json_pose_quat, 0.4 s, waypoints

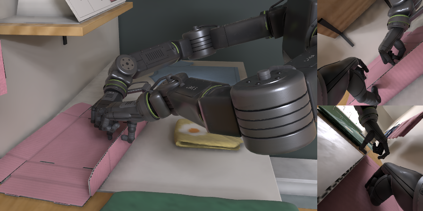R 571 107 13, 4 33 -94, 11 94 34, 0, tips 18 37 68, 15 37 103, 5 37 62, -8 34 56, -19 32 51. L 542 186 56, 41 -6 -91, -90 12 -41, 27, tips 15 -12 90, 13 -67 92, 5 -37 63, -8 -34 56, -18 -33 50. Base. Camera 326 925 429, 13 -92 -37, -99 -14 -1
{"right": {"position": [0.571, 0.107, 0.013], "rotation": [0.011, 0.059, 0.984, 0.170], "gripper": 0.000, "thumb": [0.018, 0.037, 0.068], "index": [0.015, 0.037, 0.103], "middle": [0.005, 0.037, 0.062], "ring": [-0.008, 0.034, 0.056], "little": [-0.019, 0.032, 0.051]}, "left": {"position": [0.542, 0.186, 0.056], "rotation": [0.137, -0.642, 0.737, -0.159], "gripper": 0.027, "thumb": [0.015, -0.012, 0.090], "index": [0.013, -0.067, 0.092], "middle": [0.005, -0.037, 0.063], "ring": [-0.008, -0.034, 0.056], "little": [-0.018, -0.033, 0.050]}, "base": [0.000, 0.000, 0.000]}

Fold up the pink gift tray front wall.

{"right": {"position": [0.571, 0.105, 0.004], "rotation": [0.009, 0.059, 0.984, 0.165], "index": [0.017, 0.029, 0.099], "ring": [-0.009, 0.034, 0.056]}, "left": {"position": [0.527, 0.188, 0.048], "rotation": [0.135, -0.643, 0.737, -0.157], "gripper": 0.026, "thumb": [0.015, -0.012, 0.089]}}
